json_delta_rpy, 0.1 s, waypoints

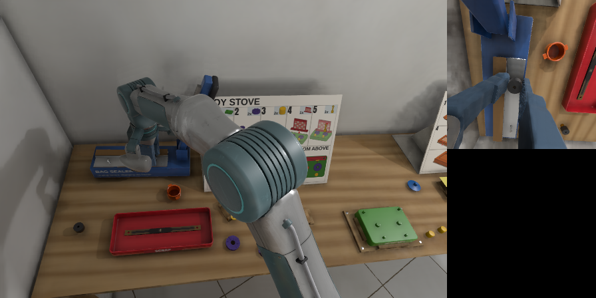R 682 -16 86, 1 1 -100, -70 72 0, 24. Base. Camera 219 172 752, 43 -46 -78, -65 -76 9

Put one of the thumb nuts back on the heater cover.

{"arm": {"position": {"x": -0.2, "y": 0.5, "z": -2.9}, "grip": 0.16}, "base": {"forward": 0.3, "left": 0.7, "turn_left": 0.0}}
